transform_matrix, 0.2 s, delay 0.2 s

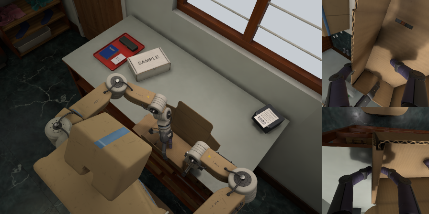R 401 -121 32, 29 7 -95, -1 100 7, 16, tips 0 -14 144, 0 19 146. L 354 10 36, -25 -43 -87, 84 35 -42, 73, tips 0 44 145, 0 -46 147. Base. Camera -29 -242 1227, 40 33 -85, 67 -74 2
right matrix: -0.957 -0.013 0.289 0.401 0.009 0.997 0.074 -0.121 -0.289 0.074 -0.954 0.032; gripper: 0.016; thumb: 0.000 -0.014 0.144; index: 0.000 0.019 0.146
left matrix: -0.483 0.839 -0.250 0.354 0.831 0.349 -0.434 0.010 -0.277 -0.418 -0.865 0.036; gripper: 0.073; thumb: 0.000 0.044 0.145; index: 0.000 -0.046 0.147
base: 0.000 0.000 0.000

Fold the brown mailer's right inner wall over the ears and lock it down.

right matrix: -0.959 -0.011 0.283 0.401 0.033 0.988 0.151 -0.123 -0.282 0.154 -0.947 0.031; gripper: 0.001; thumb: 0.000 0.003 0.136; index: 0.000 -0.014 0.130
left matrix: -0.497 0.820 -0.282 0.348 0.829 0.353 -0.434 0.011 -0.256 -0.450 -0.856 0.024; thumb: 0.000 0.049 0.147; index: 0.000 -0.040 0.147
